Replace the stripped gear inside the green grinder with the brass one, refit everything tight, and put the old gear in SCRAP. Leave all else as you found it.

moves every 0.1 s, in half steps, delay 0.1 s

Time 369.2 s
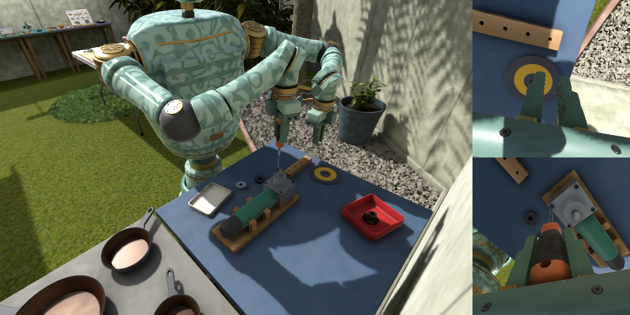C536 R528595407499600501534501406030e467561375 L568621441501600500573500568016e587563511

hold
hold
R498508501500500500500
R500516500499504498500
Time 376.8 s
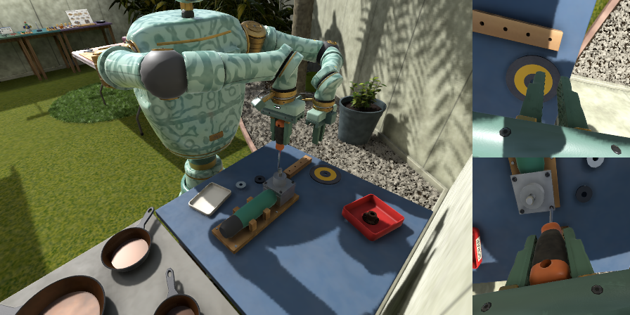C536 R529597407501600500433501574030e466534371 L567621441501600500573500568016e587563511

R502506499500618500500
R500506500497620499500
R500506500497618499500
R499506498500616500500
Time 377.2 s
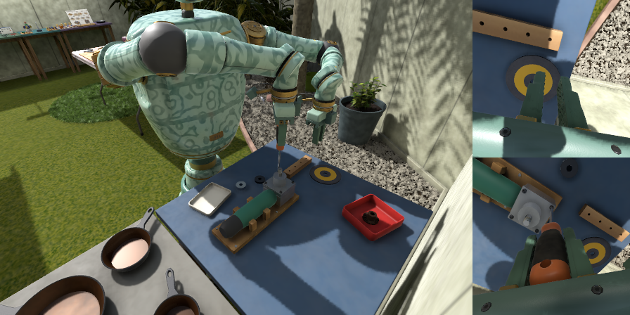C536 R529597407500600499526501597030e467522376 L567621442501600500573500568016e587563511

R499506498500618500500
R500506500498614501500
R500506500498596501500
R500506500497570499500
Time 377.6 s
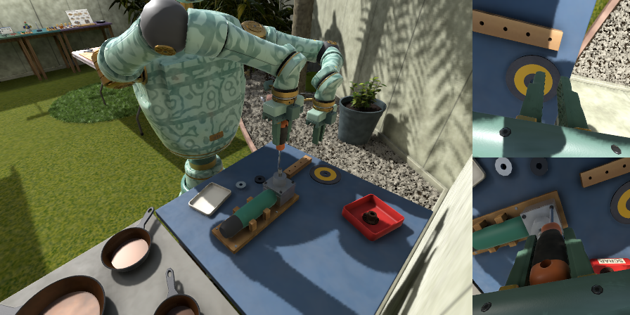C536 R529597407499600499584501553030e468515380 L567621441501600500573500568016e587563511

R498498501497540499500e501496504
R499490498500510500500
R499488498500476500500
R498494501500446500500
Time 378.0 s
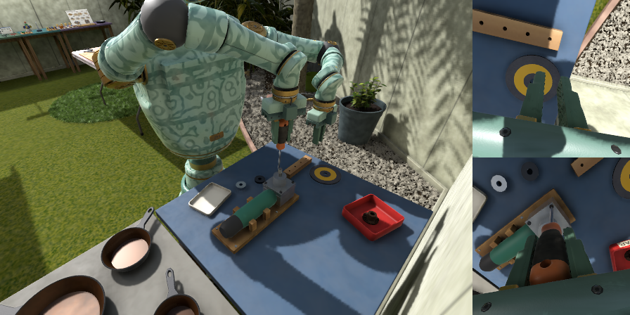C536 R529596407499600499594501535030e468513382 L568621441501600500573500568016e587563511

R499498503502416499500
R500498500502394499500
R500500500500386500500
R500500500500384500500
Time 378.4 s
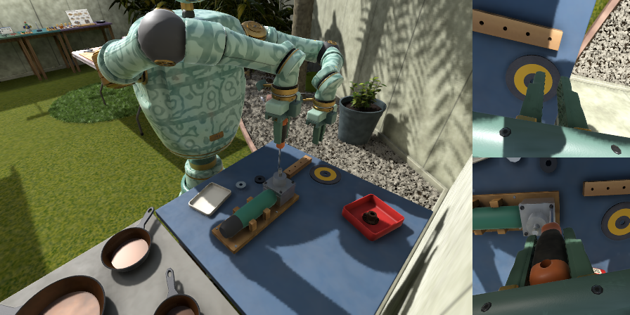C536 R529595407500600499551501586030e466520377 L568621441501600500573500568016e587563511

R499500503500384500500
R499500503500384500500
R500500500500386500500
R500498500500386500500
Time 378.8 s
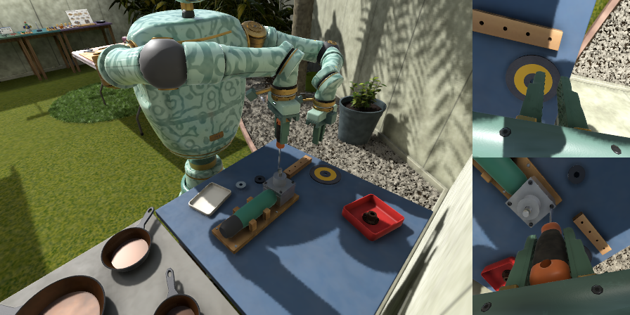C536 R529595407501600499465501594030e466530372 L567621441501600500573500568016e587563511

R499498503500384500500
R499500503500384500500
R498500501500386500500
R498500501500384500500
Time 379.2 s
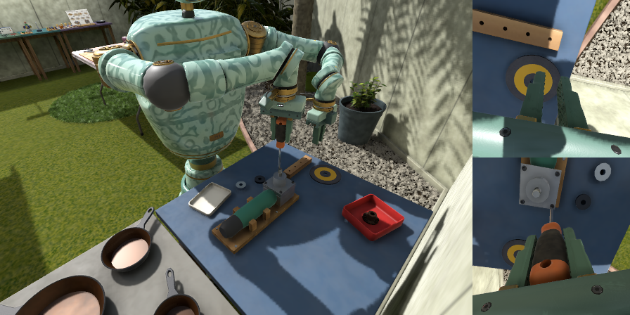C536 R529595407501600500406501533030e465540371 L567621441501600500573500568016e587563511

R498500501500384500500
R499500503500386500500
R499498503500384500500
R498498501500384500500
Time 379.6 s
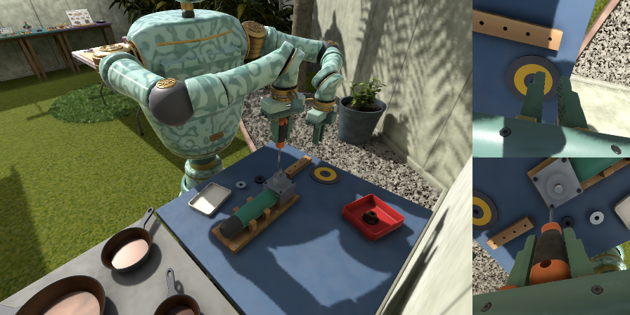C536 R528595407500600501415501447030e466549371 L568621441501600500573500568016e587563511

R498500501500384500500
R498500501500384500500
R498498501500384500500
R499498503500388500500
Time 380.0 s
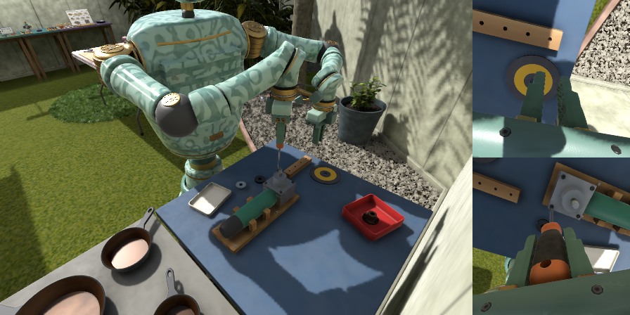C536 R528595407499600501488501401030e467556373 L568621441501600500573500568016e587563511

R500500500500408500500
R500500500500432500500e501508504
R498500501500462500500
R498498501
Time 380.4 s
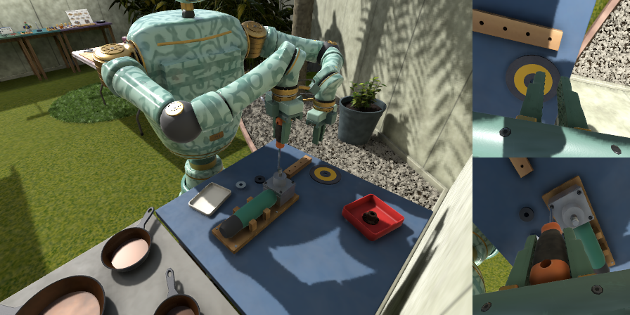C536 R528595407499600500548501412030e467561375 L568621441501600500573500568016e587563511

hold
hold
R498508501
R499516503500504500500
R501514502500524500500
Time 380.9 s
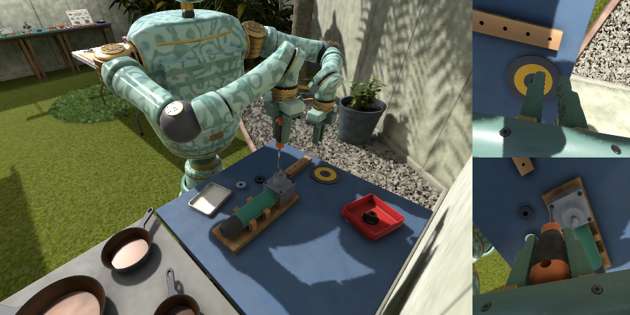C536 R528596407499600500550501413030e467562375 L568621441501600500573500568016e587563511

R499506503502548499500
R498504501502574499500
R501504502503594501500
R501506502503604501500
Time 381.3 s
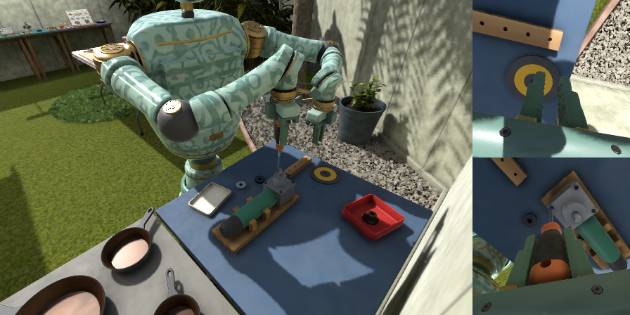C536 R528597407500600500518500402030e466559373 L567621441501600500573500568016e587563511

R501506502500604500500
R501506502502604499500
R501506502502604499500e495474493
R501506502502604499500
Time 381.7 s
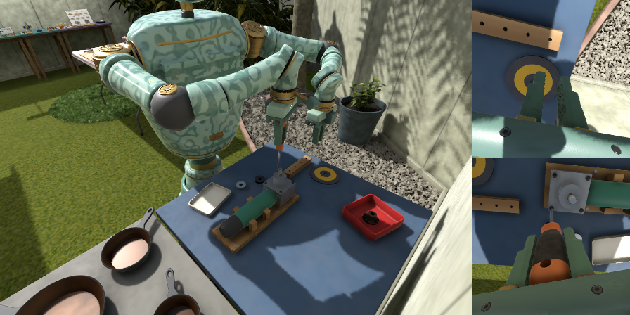C536 R528597407500600501435501424030e466549371 L567621441501600500573500568016e587563511

R501506502502606499500
R501506502502608499500
R503506501502608499500
R503506501500610500500
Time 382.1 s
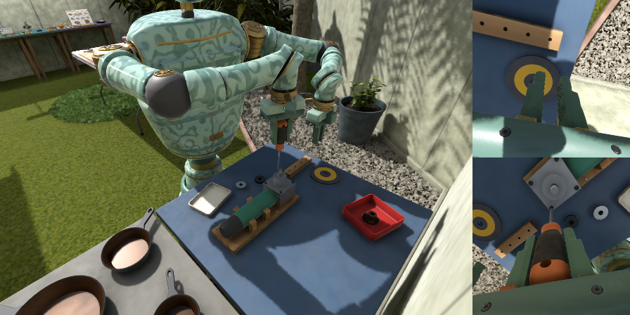C536 R528597407501600500402501481030e465543370 L567621441501600500573500568016e587563511

R503506501499606498500
R500506500499590498500
R502506499501570497500
R502506499501544497500
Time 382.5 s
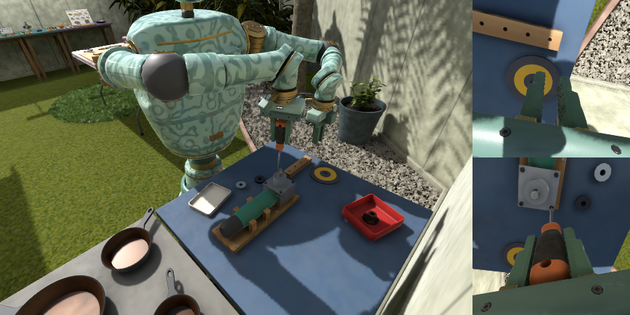C536 R528597407501600499416501554030e466534372 L567621442501600500573500568016e587563511

hold
hold
R502506499502500499500
R502506499502492499500
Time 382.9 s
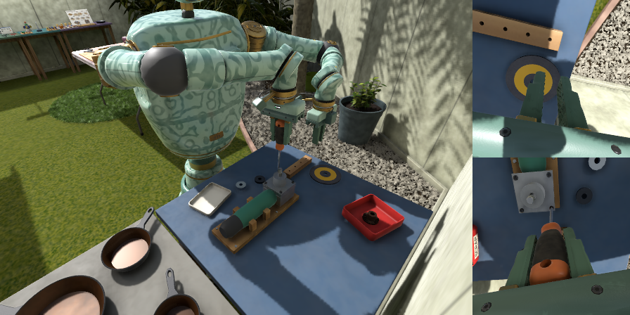C536 R528597407501600499422501563030e466533372 L567621441501600500573500568016e587563511

R500498500501492497500
R500488500
R502484499
R500490500500496500500
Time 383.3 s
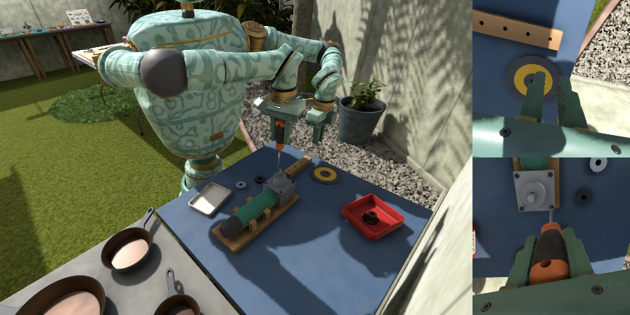C536 R529596407501600500419501559030e465533371 L568621441501600500573500568016e587563511

R500496500498476501500
R502498499500452500500
R506498500500426500500
R510498498500406500500
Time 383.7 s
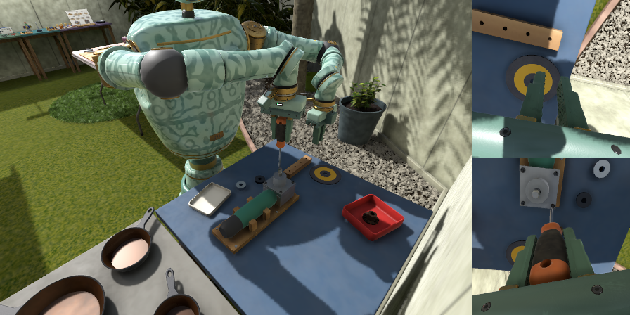C536 R529595407501600500407501536030e466536371 L568621441501600500573500568016e587563511

R514498497500398500500
R517500494500396500500e508548505
R518500491500396500500e510548509
R517498489500398500500
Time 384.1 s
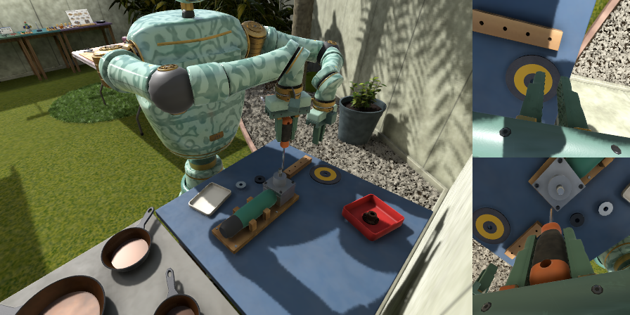C536 R532594406501600501405501469030e467544372 L567621441501600500573500568016e587563511

R516498486499396498500
R515498484499398498500
R513498482500396500500
R510500481500398500500
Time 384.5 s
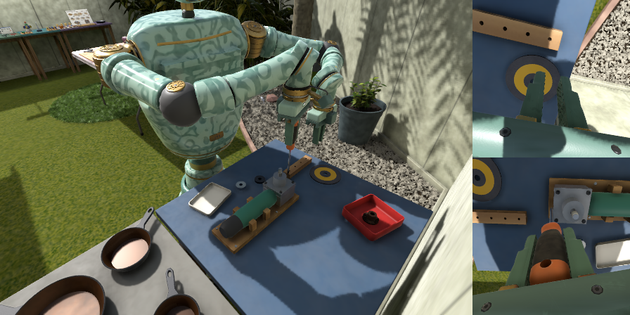C536 R536594403500600501456501410030e470552375 L567621441501600500573500568016e587563511

R508500480500396500500
R506498481500396500500
R505498483500398500500e506534517
R502498489499400498500
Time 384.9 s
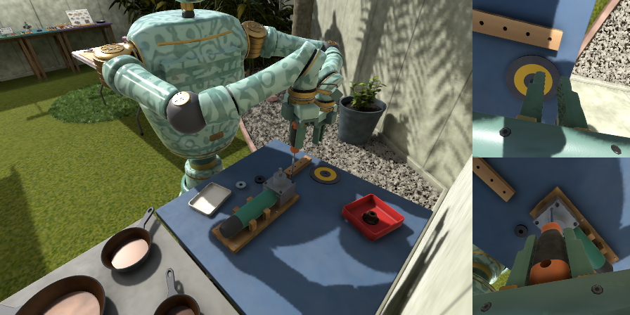C536 R538594398499600501532502405030e471558378 L567621441501600500573500568016e587563511

R500500494499416498500
R499500498498440501500
R500498500498466501500
hold
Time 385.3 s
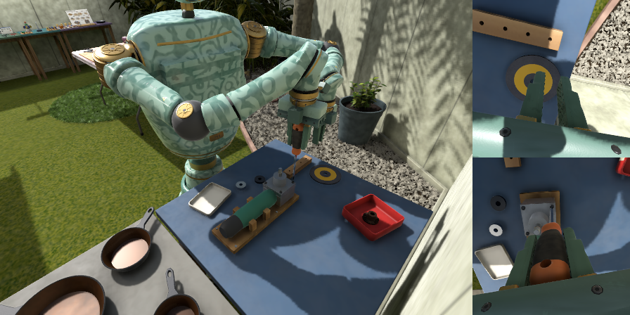C536 R538594397499600500582501443030e472564381 L567621441501600500573500568016e587563511

hold
R498502501502500499500
R498508501
R498514501
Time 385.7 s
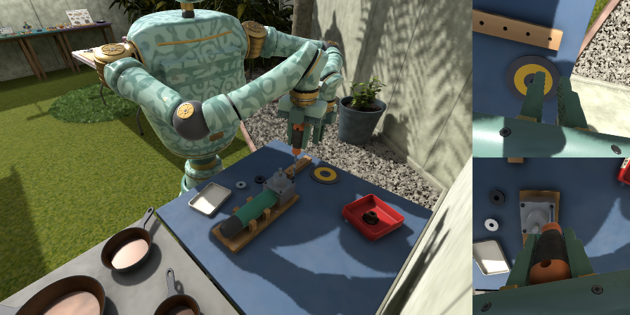C536 R538594397499600500585501447030e472564381 L568621441501600500573500568016e587563511

R498516501500504500500
R498510501500526500500
R499506503501552502500
R501506502503578501500
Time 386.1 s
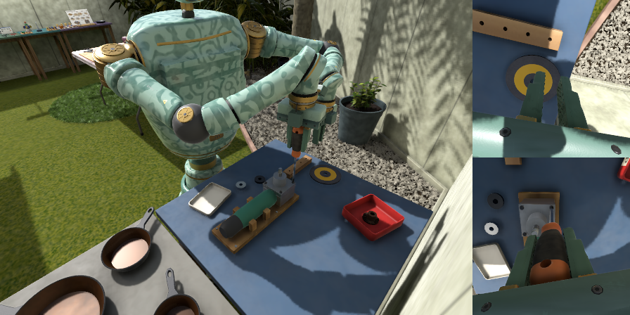C536 R538596397500600500580500440030e472566381 L567621441501600500573500568016e587563511

R501506502503598501500e496484489
R499506503502608499500
R499506503500608500500
R499506503502608499500
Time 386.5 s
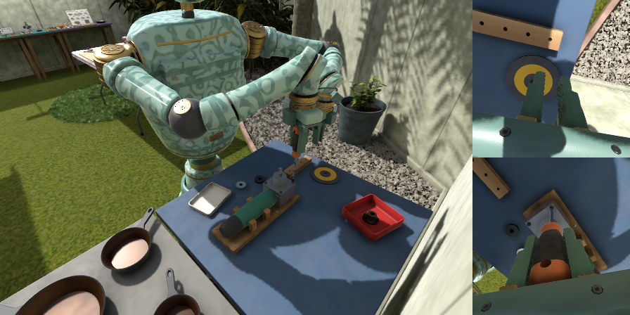C536 R538597396500600501524501403030e471561378 L567621441501600500573500568016e587563511

R501506502502608499500
R501506502503610501500
R501506502502610499500
R501506502502610499500
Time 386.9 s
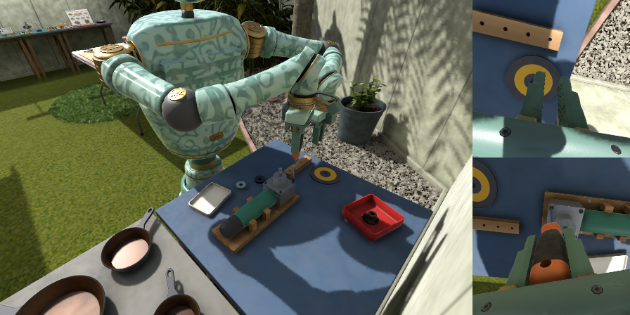C536 R538596396500600501445501416030e470554375 L567621441501600500573500568016e587563511

R501506502502610499500
R501506502502608499500e499480496
R501506502500608500500
R501506502500610500500
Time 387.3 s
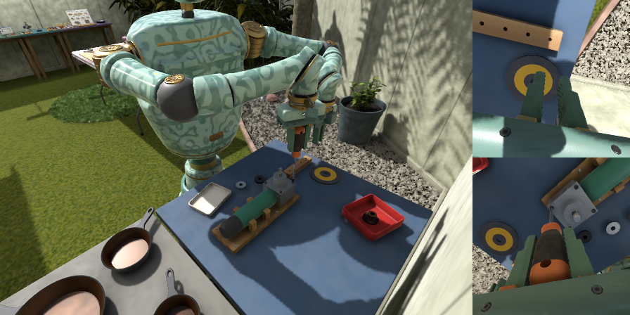C536 R538596396501600500401501484030e469547374 L567621441501600500573500568016e587563511

R501508502502608499500
R500508500502610499500
R500508500500608500500
R500508500500610500500
